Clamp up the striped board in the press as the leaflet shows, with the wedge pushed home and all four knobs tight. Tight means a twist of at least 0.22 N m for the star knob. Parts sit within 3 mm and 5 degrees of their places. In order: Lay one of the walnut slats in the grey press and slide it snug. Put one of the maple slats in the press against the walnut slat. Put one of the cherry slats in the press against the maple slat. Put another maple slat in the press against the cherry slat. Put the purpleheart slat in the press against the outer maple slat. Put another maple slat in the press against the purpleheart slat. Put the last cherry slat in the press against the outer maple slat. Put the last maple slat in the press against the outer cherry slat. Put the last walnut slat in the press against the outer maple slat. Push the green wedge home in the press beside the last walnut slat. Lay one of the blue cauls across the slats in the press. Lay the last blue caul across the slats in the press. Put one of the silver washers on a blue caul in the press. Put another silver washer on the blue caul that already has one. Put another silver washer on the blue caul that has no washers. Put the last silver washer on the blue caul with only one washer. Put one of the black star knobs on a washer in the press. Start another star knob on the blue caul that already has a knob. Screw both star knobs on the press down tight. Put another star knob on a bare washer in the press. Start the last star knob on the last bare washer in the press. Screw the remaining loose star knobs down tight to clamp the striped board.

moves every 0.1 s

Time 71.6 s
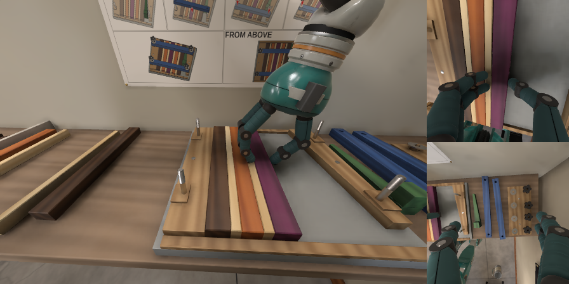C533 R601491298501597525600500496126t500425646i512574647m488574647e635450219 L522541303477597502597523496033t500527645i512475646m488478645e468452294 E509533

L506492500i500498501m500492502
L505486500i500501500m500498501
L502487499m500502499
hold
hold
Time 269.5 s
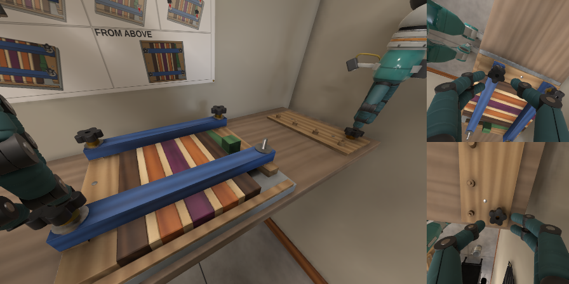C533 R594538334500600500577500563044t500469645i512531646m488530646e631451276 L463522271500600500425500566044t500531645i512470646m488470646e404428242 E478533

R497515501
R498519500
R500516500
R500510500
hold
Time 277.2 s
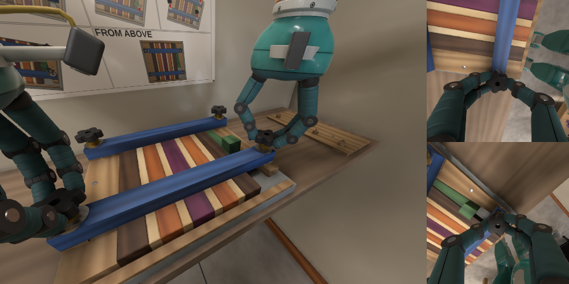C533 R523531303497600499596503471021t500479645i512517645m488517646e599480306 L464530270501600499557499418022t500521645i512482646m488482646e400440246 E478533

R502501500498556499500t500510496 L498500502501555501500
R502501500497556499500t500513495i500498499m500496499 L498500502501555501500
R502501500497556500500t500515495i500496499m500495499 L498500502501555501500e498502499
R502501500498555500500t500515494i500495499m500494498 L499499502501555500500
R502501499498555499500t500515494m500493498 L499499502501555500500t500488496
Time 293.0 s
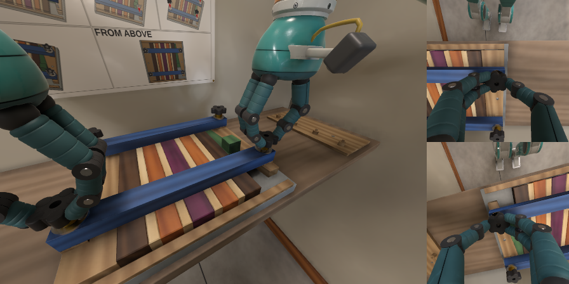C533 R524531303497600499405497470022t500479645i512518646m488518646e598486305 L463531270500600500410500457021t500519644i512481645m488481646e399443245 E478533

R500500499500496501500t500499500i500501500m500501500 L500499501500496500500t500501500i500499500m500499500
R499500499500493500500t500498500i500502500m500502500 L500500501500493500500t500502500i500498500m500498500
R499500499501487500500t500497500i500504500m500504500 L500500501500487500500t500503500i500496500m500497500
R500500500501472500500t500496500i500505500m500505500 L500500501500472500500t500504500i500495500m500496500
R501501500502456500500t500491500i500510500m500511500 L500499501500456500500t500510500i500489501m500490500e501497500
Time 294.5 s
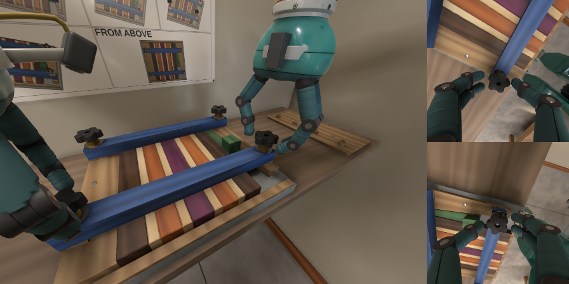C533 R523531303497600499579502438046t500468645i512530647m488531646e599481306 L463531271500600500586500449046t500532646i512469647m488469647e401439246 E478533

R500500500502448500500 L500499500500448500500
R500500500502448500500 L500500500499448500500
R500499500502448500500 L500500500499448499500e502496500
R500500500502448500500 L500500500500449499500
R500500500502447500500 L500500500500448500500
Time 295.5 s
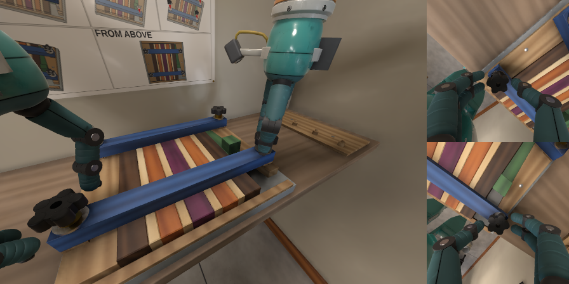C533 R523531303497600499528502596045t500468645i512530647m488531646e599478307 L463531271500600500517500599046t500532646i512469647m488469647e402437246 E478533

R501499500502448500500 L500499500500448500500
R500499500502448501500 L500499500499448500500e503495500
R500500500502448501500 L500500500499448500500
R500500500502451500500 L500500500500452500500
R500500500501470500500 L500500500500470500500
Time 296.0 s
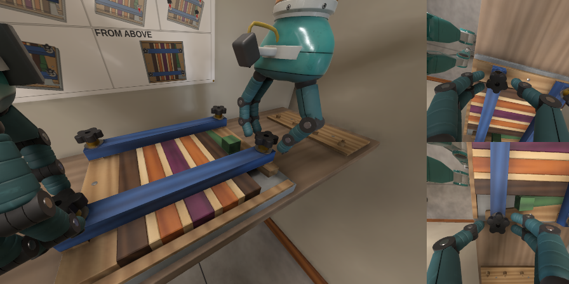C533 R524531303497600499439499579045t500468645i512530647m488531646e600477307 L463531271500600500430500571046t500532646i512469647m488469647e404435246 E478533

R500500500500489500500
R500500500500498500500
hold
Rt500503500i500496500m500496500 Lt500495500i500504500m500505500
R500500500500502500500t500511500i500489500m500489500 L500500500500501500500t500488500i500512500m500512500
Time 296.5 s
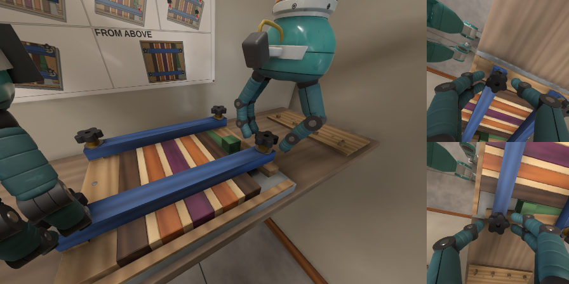C533 R523531303497600499431498572044t500468645i512530647m488530646e600476307 L463531271500600500423500564044t500531646i512470647m488470647e404434246 E478533

R500500500500503500500t500511500e500496501 L500500500500503500500t500491498i500507499m500507499
R500500500500504500500t500503499i500497499m500498499 L500500500500504500500t500497500i500502500m500503500
R500500500500506500500t500514495i500488496m500489497 L500500500500506500500t500497499i500502499m500503499
R500500500500510500500t500523490i500481493m500482494 L500500500500510500500t500488497i500509498m500510497e501497499
R500500500499518500500t500530486i500476491m500476491 L500500500500517500500t500484495i500512497m500513496
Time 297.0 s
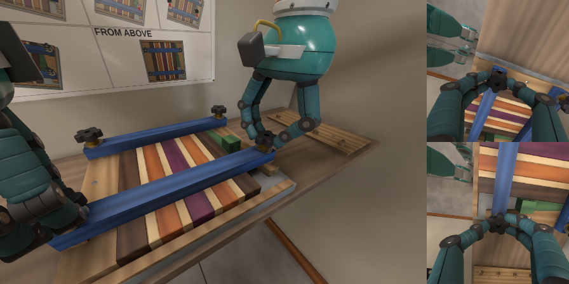C533 R524531303497600499439499579021t500480644i512518645m488518645e600475307 L463531271500600500430500572027t500522645i512479646m488477647e404434246 E478533

R500499501498533500500t500527487 L500500500501533500500t500487495
R500500500498547500500t500525488i500481493m500482493 L500500500500547500500t500486494m500513496
R500500500498554499500t500522490i500484494m500484494 L500500499500554500500t500485494i500510497m500513496e498503500
R500499500498556499500t500520492i500485495m500486496 L499500499500555501500t500484494
R500499500498556500500t500519492i500487495m500487496 L499500499501556501500t500483494i500511497m500513496
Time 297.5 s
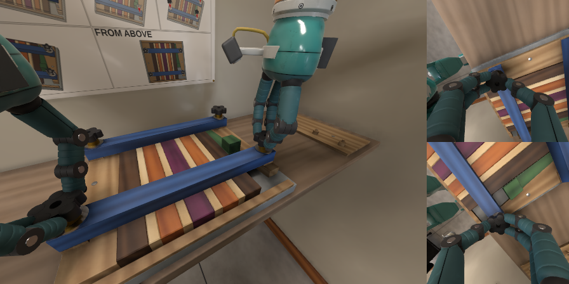C533 R523531303497600499518501598020t500480644i512517645m488517645e599477307 L463531271500600500505500600022t500520645i512482645m488480646e403436246 E478533

R500500500498556500500t500518493i500488496m500488496 L499500499501556501500t500483493e497503499
R501500500498556500500t500517494i500489497m500490497 L499500499500555500500i500510497
R501500500497556500500t500516494i500490497m500491497 L498500499500556501500t500485494i500508497m500510497
R500500500497555500500t500515494i500491497m500492497 L498500499500555501500t500486495m500509498e498502499
R500500500498556500500t500514495i500493498m500493498 L498500499500555501500t500487495i500506498m500508498
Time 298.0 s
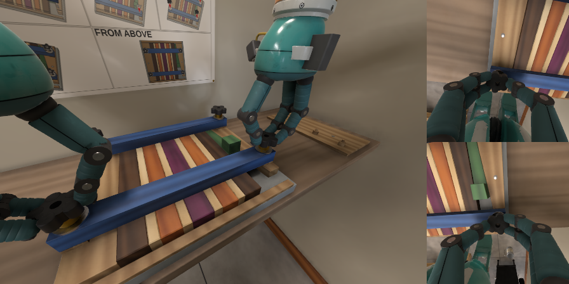C533 R523531303497600499594503535020t500479645i512516645m488517645e599479306 L463531271500600500588500547022t500521645i512483645m488481646e402438246 E478533

R500500500498556500500t500513495m500494498 L498500500500555500500m500507498
R500500500497555500500i500494498 L498500500501555500500t500488496i500505498e497502499
R500500500497556500500t500512496m500495499 L498500500501556500500m500506498
R501500499498555500500i500495499 L498500500501555501500t500489496
R500500499498556500500 L498500500501556501500e499502499
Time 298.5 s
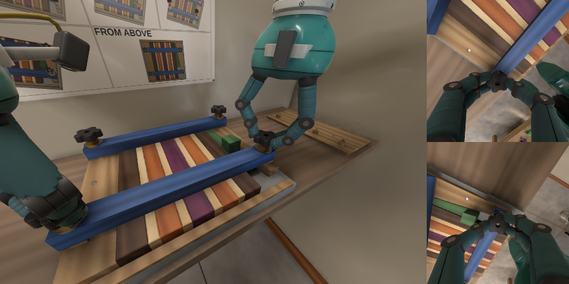C533 R523531303497600499578502437021t500479645i512517645m488517646e599481306 L464531270501600500585500448022t500521645i512482645m488481646e400440246 E478533

R500500499498556500500 L498500500500555501500i500504499
R500500499498555500500t500511496m500495498 L498500500500554501500
R500500499498555500500t500510496i500496498m500496498 L498500501501555500500e498502499
R500500499497556500500t500509497i500496499 L498500501501556500500
R500500499497555500500 L498499501501555501500
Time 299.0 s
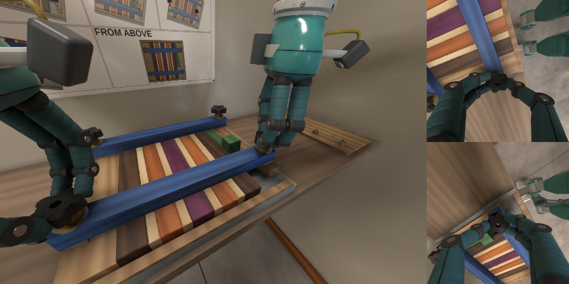C533 R523531303497600499486499401021t500479645i512517646m488518646e599483306 L463531270501600500500500400022t500521645i512482646m488481646e400441246 E478533

R500500499498556500500t500510496i500495499m500495498 L498499501501555501500e500501499
R500500499498556500500t500511496m500494498 L499500501501555501500i500506498
R500500499497555500500i500494498 L499500501500555501500
R499500499497552500500 L499500501500552500500e499502500
R499500499499533500500 L499499501500533500500
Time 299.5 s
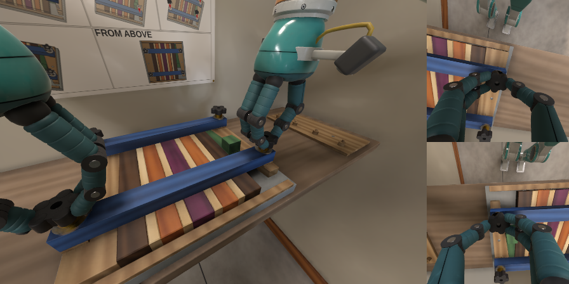C533 R524531303497600499409497460021t500480644i512518646m488518646e599486305 L463531270500600500415500447022t500520645i512482646m488481646e399443245 E478533

hold
hold
Rm500493498
Rt500508497i500495498m500495498 Lt500492498i500505499m500505499
R499500500499498500500t500503499i500498499m500498499 L500500501501498500500t500497499i500502499m500502499
R499500500500496500500t500499500i500501500m500501500 L500501501501496500500t500501500i500499500m500499500
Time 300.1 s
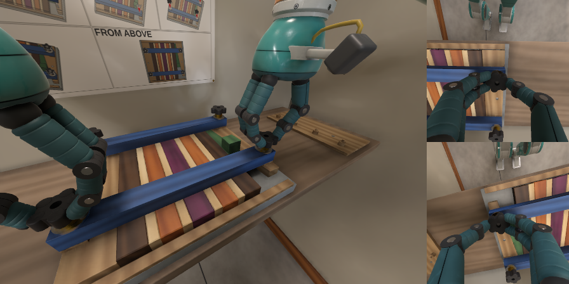C533 R524531303497600499405497468022t500479645i512518646m488518646e598486305 L463531270500600500411500455023t500521645i512481646m488480646e399443245 E478533

R499500499500493500500t500498500i500502500m500502500 L500501501500493500500t500502500i500498500m500498500
R499500500500488500500t500497500i500504500m500504500 L500501501500488500500t500503500i500496500m500497500
R500501500501472501500t500496500i500505500m500505500e502494500 L499501501500472500500t500504500i500495500m500495500
R500501500502456501500t500491500i500512500m500511500 L499500500500456500500t500509500i500489501m500490500
R500500500502449500500t500490500i500509500m500512500 L500500500500448499500i500489501m500492500e501497500
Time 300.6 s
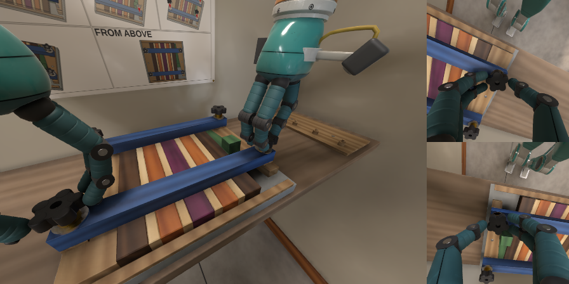C533 R523531303497600499432497426039t500471645i512527646m488527646e599484306 L463531271500600500443500418039t500528645i512473646m488473646e399443246 E478533

R500500500502448500500 L500500500499448499500i500490500m500495500
R500499500502448500500t500499501i500502501m500503501 L500500500499448499500i500497500
R500499500502448500500m500499501 L500499500500448500500i500501500e502497499
R500500500502448500500 L500500499500448500500
R500500500502448500500t500501500m500498500 L500500500500448500500e502496500
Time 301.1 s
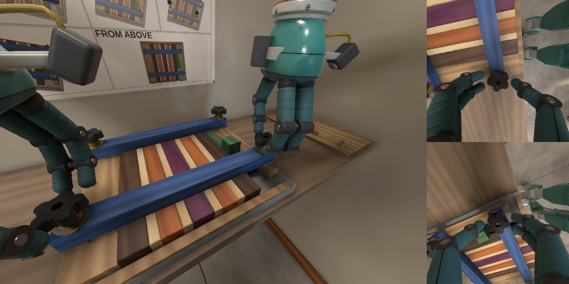C533 R523532303497600499522500403046t500468646i512531647m488531647e599482306 L463531271500600500536500407046t500532645i512469646m488470646e400442245 E478533

R500501500501448500500 L500502500499448499500
R500500501502448501500 L500500500500448499500e501496500
R500500500502448501500 L500499500500447500500
R500500499502448500500 L500499500500448500500
R500499500502447500500 L500500500500448499500e501497500
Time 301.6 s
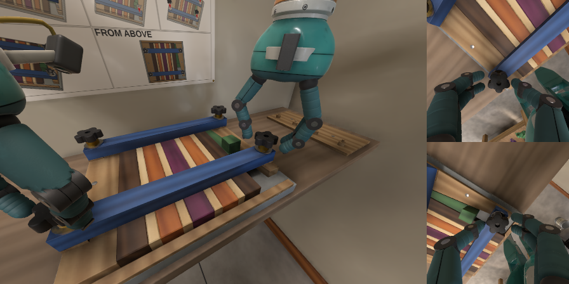C533 R523531303497600499589502455045t500468646i512530647m488531647e599481306 L463531271500600500595500468045t500532645i512469647m488470646e400440246 E478533

R500500501502448500500 L500500500500448499500
R500500500502448500500 L500500500499448500500
R500499500502448501500 L500499500499448500500e503496500
R501500500502448501500 L500500500500448500500
R501500500502448500500 L500500500500448500500
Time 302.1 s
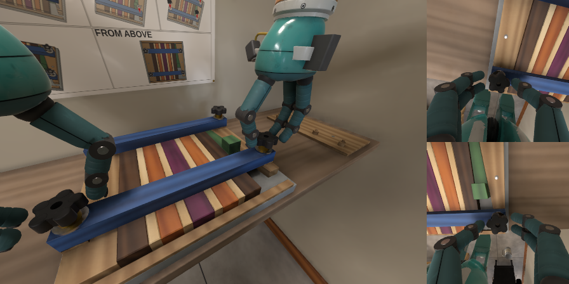C533 R524531303497600499583503556045t500468646i512530647m488531647e600479306 L463531271500600500574500567045t500532645i512469647m488470646e401438246 E478533

R500501499502447500500 L500501500500447499500e501497500
R499500500502448500500 L500500501500448499500
R500500500502448500500e500494501 L500500500500448499500
R500500500502447500500 L500500500499447500500
R500500500502447500500 L500500500499448500500e504495501
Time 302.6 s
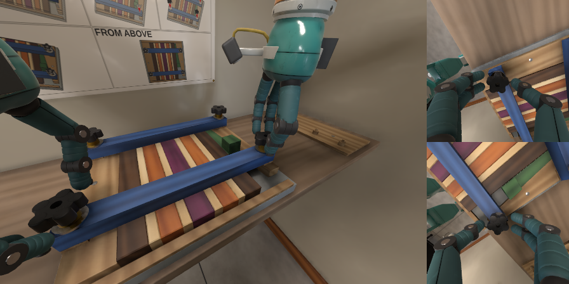C533 R523531303497600500510501600045t500468646i512530647m488531647e599477307 L463531271500600500496500600045t500532645i512469647m488470646e402437246 E478533

R500500500501448500500 L500500500500448500500
R500499500501448500500 L500500500500447500500
R500500500502452501500 L500500499499452499500
R500500500501470501500 L500500500500470499500e502496500
R500500500500489500500 L500500500500489500500
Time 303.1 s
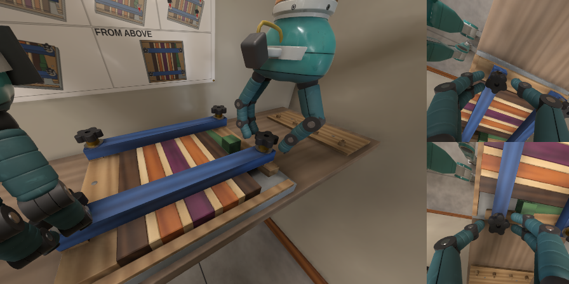C533 R523531303497600499432499573045t500468646i512530647m488531647e600476307 L463531271500600500422500562045t500532645i512469647m488470646e403435246 E478533

hold
hold
R500500500500502500500t500504500i500495500m500495500 L500500500500502500500t500496500i500504500m500504500
R500500500500503500500t500512500i500489500m500488500 L500500500500503500500t500488500i500512500m500511500
R500500500500504500500t500509498i500493498m500493498 L500500500500504500500t500492499i500506499m500506499
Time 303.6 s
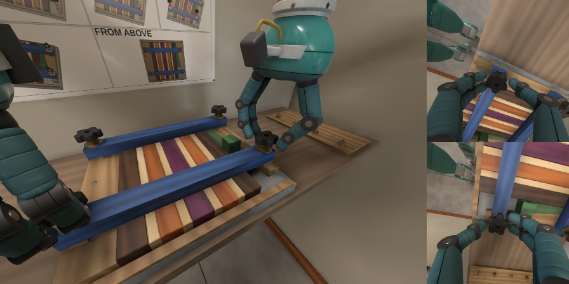C533 R523531303497600499433499574036t500473646i512526647m488526647e600476307 L463531271500600500423500564037t500527645i512473647m488473646e403434246 E478533

R500500500500506500500t500502500i500497500m500498500 L500500500500506500500t500499500i500502500m500502500
R500500500500510500500t500504499i500497499m500497499 L500500500500510500500t500498500i500502500m500502500
R500500500500517500500t500513496i500490498m500490498 L500500500500517500500t500484495i500512497m500513497
R500500500499532500500t500517494i500488496m500487496 L500500500500533500500t500472489i500521493m500522493
R500500501498546500500t500515495m500491497 L500500500501548500500t500474488m500522492e498503499
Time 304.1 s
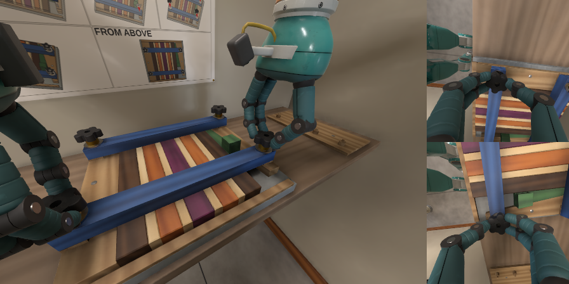C533 R523531303497600499466500594022t500480644i512519646m488518645e600476307 L463531271500600500454500589021t500519644i512482645m488480646e403436246 E478533

R500500501498552500500t500515495i500489497m500491497 L500500500501555500500t500478490i500515495m500519493
R500500500498553499500t500516494i500489497m500490497 L499500499500556501500t500479491m500515495
R500500500498553499500t500517493i500489496 L499499499500556501500t500480491i500514495m500513495e499502500
R500500501498553500500t500519492i500486495m500488496 L499499499500555501500t500481492i500513496m500512496
R501499500498553500500t500520492m500487496 L498499499501556501500t500483494i500511497m500510497
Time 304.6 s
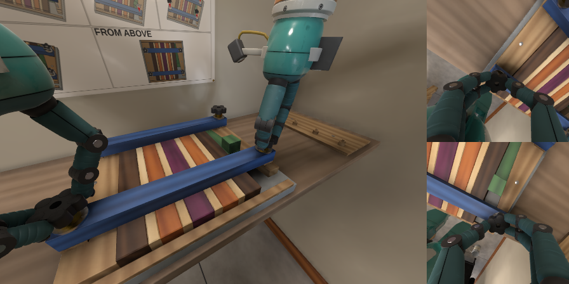C533 R523531303497600499560503580021t500480645i512518645m488517645e599478307 L464531271500600500553500585020t500519644i512482645m488482645e402438246 E478533

R501499500498553500500t500519492i500488496m500488496e501499499 L498499499501556501500t500485494i500510497m500509497e497502498
R501500500498554499500t500518493i500489497m500489497 L498500499500556500500t500486494i500509497m500508497
R501499500498554499500t500517493i500491497m500490497 L498500499500556501500t500487495i500507498m500506498e498501499
R501499500498553500500t500516494m500491497 L498500499501555501500t500488496i500506498m500505499
R501500500498553500500t500515495i500492498m500492498 L498500500501556501500t500488496i500505498
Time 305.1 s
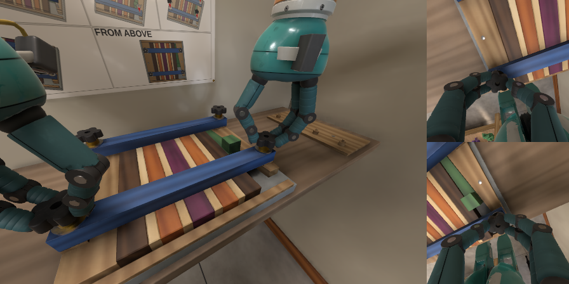C533 R523531303497600499600503504021t500479645i512517645m488517645e599479306 L464531271500600500600500508021t500520645i512483646m488482645e401439246 E478533

R501500500498554500500t500514495i500493498m500493498 L498500500500556501500e498501499
R501500500498554500500t500514495i500494498 L498500500500556501500t500489496m500504499
R501500499498553500500t500512495m500494498 L498500500500556500500i500504499
R500500499498553500500t500512496i500495499 L498500500500556500500e497502498
R500500499498553500500t500511496m500495498 L498499500501556501500t500490497
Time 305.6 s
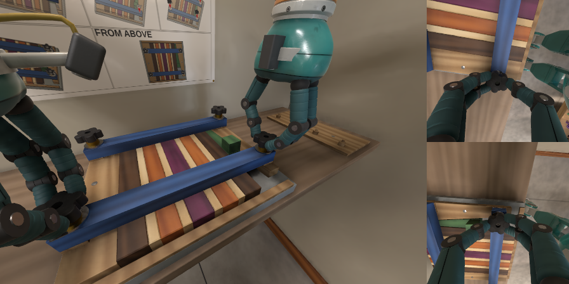C533 R523532303497600500550501413021t500479645i512518646m488518646e599481306 L464531270501600500548500412022t500520645i512482646m488481646e400441246 E478533

R501500499497553500500 L498499501501556501500
R500500499497553500500 L498500501501556501500m500504499e498502499
R500500499498553500500i500495499 L498500501501555500500t500491497i500504499
R500500499498553500500 L498499501500555500500t500492497m500503499
R500500499497553500500 L499499501500552501500i500503499e500501501
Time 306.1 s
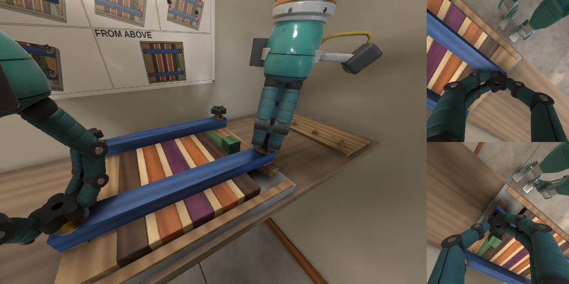C533 R523532303497600500455498411022t500480645i512518646m488518646e599484305 L463531270501600499450500413022t500520645i512482646m488481646e399443245 E478533

R500499499497553500500 L499500501501533501500t500493498m500503499
R500499499498550500500
R499499499499532500500 L499499501500502500500
Li500504499
hold
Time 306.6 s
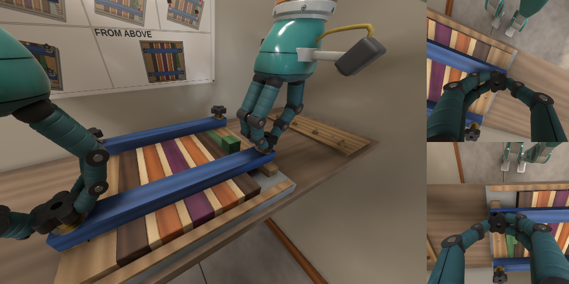C533 R524531303497600499413497450022t500480645i512519646m488519646e599486305 L463531270500600500434500425022t500520645i512481646m488480646e399443245 E478533

hold
R499500499500498500500t500505498i500497499m500497499 L500500501501498500500t500496499i500502500m500502500
R499500499500496500500t500501500i500499500m500499500 L500501501501496500500t500501500i500501500m500501500
R499500499500493500500t500499500i500502500m500502500 L499501501500493500500t500502500i500498500m500498500
R499500500500487500500t500498500i500503500m500503500 L499501501500488500500t500503500i500497500m500497500
R500501500501472500500t500497500i500505500m500505500 L499500501500472500500t500503500i500495500m500495500
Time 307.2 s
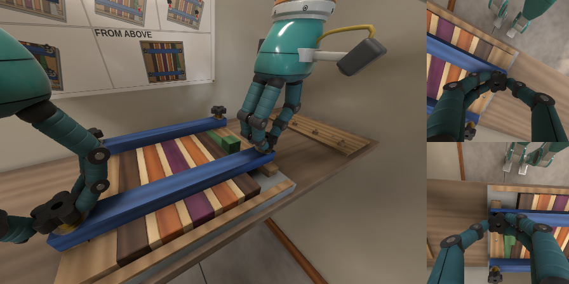C533 R523532303497600499419498441025t500477645i512520646m488520646e598485306 L463531270500600500442500419026t500522645i512481646m488479646e399443245 E478533

R500501499501456501500t500492500i500510500m500509500 L499500501500456500500t500508500i500490500m500491500e502496500
R500500499502448500500t500491500i500509500m500510500 L499500501500449500500t500509500i500488500m500491500
R500499500502447500500t500491500m500509500 L499500501500447500500i500490500m500494500
R499500500502447500500t500497500m500504500 L500501500500447499500t500503500i500496500m500498500e501498500
R500500501502451501500m500500501 L500500500500451499500i500500501
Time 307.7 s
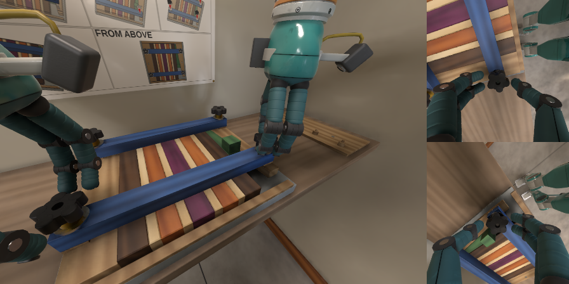C533 R523532303497600499497499400047t500466645i512530646m488532646e599484306 L463532271500600500527500404046t500532645i512467646m488470647e400442245 E478533

R501500501501469500500t500502500 L500499500500470500500i500502500
R501500500m500499500 L500500500499488500500
Li500501500
L500500500500500500500
hold
